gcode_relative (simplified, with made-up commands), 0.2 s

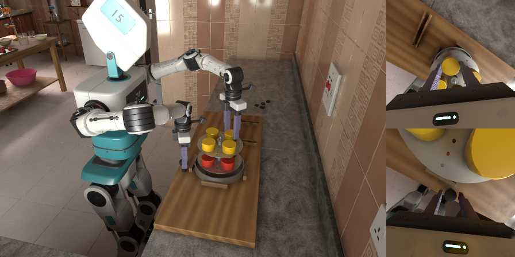R 366 -73 78, -1 -1 -100, 37 -93 0, 51. L 555 21 197, 2 2 -100, 66 -75 0, 57. Base. Camera 652 -1007 832, -22 83 -51, 97 24 -1

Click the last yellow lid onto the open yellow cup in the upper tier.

T1 G91 G1 X-0.1 Y0.1 Z-0.9
T2 G91 G1 X0.0 Y0.0 Z0.0 A0.0 B0.0 C0.0 S71.0
